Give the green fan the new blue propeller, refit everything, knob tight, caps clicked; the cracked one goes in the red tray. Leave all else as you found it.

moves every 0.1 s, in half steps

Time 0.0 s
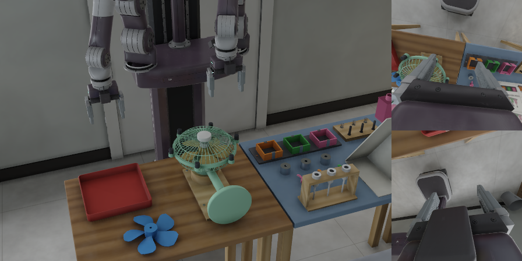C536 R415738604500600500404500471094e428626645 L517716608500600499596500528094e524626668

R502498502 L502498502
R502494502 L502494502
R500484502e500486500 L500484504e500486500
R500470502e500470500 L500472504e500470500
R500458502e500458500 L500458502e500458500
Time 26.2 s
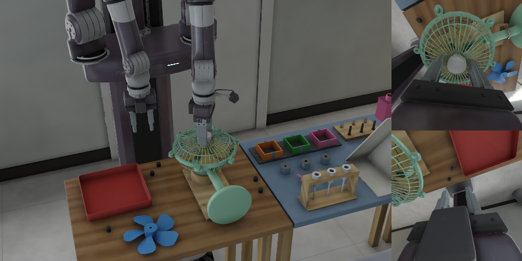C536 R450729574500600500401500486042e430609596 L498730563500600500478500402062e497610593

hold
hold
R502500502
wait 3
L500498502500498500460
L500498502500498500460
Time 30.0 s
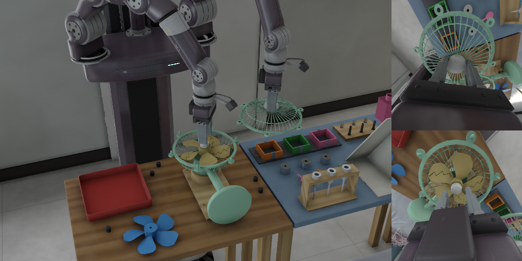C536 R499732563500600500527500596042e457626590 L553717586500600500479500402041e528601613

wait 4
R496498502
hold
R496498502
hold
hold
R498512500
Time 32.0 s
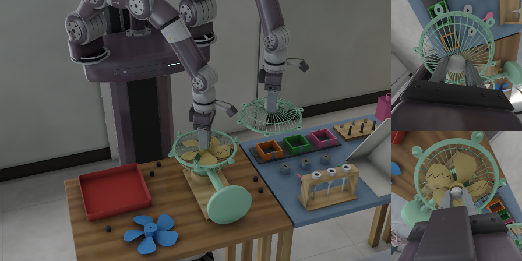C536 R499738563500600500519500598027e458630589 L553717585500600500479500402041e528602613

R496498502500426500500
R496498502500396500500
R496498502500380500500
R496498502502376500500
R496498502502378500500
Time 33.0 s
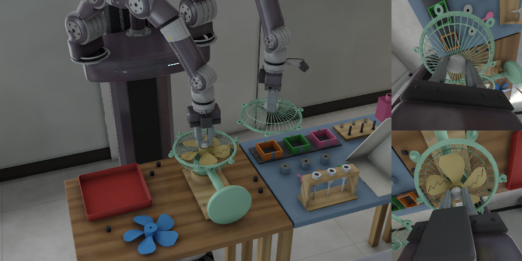C536 R498737564500600500405500469026e458629589 L553717585500600500479500402041e528602613

R496498498500378500500
R496498498500380500500
R496498498500378500500
R496498498500378500500
R498498498500378500500
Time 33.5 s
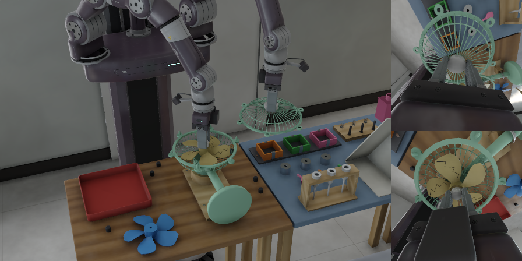C536 R498737563500600500486500401026e458629589 L553717585500600500479500402041e528602613

R498498498500378500500
R498498498500378500500
R498498498502378500500
R500498498502378500500
R500498500500378500500
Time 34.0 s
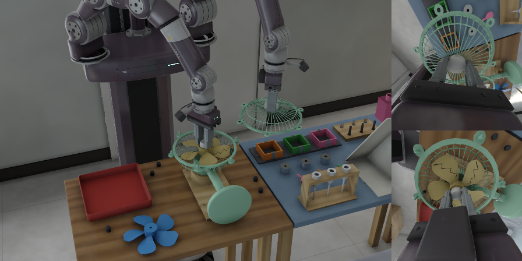C536 R498737563500600500583500444026e458629589 L553717585500600500479500402041e528602613

R500498500500380500500
R500498500500380500500
R500496500500378500500e498506502 Le500500498
R500496500500382500500
R500496502500404500500
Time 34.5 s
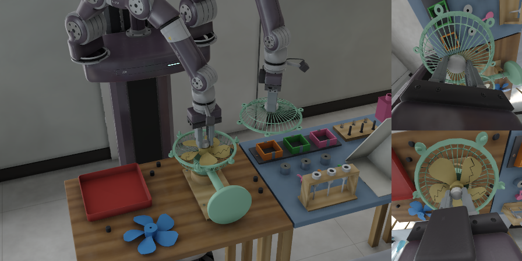C536 R499737563500600500589500545026e458629589 L553718585500600500479500402041e528601613

R500496502500432500500
R498496502500464500500
hold
hold
hold
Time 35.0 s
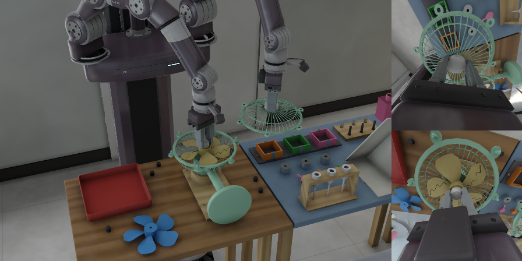C536 R499737563500600500577500564026e458629589 L553717585500600500479500402041e528601613

R498498500500518500512
R498498500500540500500
R498498500500572500500
R496498500500600500500
R496498500500614500500
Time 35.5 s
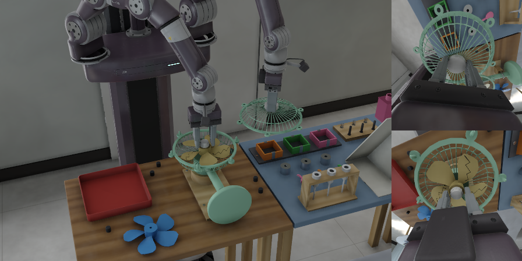C536 R499737563500600500598500520038e458629589 L553717585500600500479500402041e528601613

R496498502498618500500
R496498502498620500500
R496498502500618500500
R496498502500618500500
R494500502500620500500
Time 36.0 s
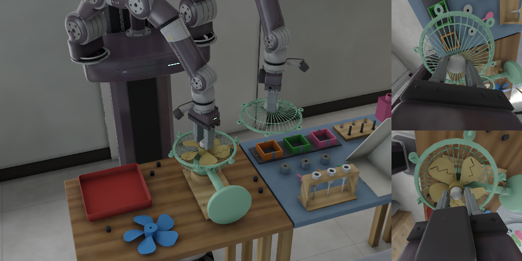C536 R498737563500600500556500417038e458629589 L553717585500600500479500402041e528601613

R496498502500618500500
R496498504500618500500
R498498504498618500500
R498498504498618500500
R498498502500618500500
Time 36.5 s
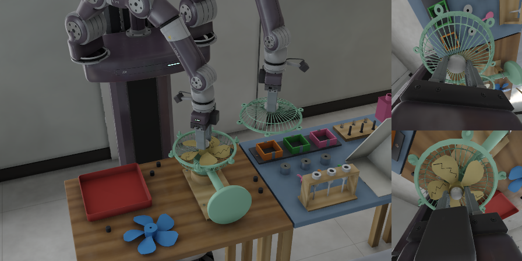C536 R498737563500600499454499411038e458628589 L553717585500600500479500402041e528601613

R498498502500618500500
R498498502500618500500
R498498504500618500500
R500500504500618500500
R500500502500618500500
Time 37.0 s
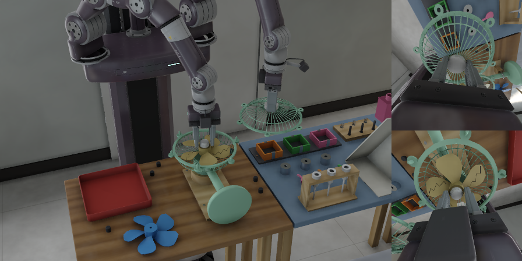C536 R498737564499600500400499499038e458629589 L553717585500600500479500402041e528601613

R500498500498618500500
R500498500498618500500e496506504 Le500500498
R500498502498616498500
R498498502500614498500
R498498500500592500500
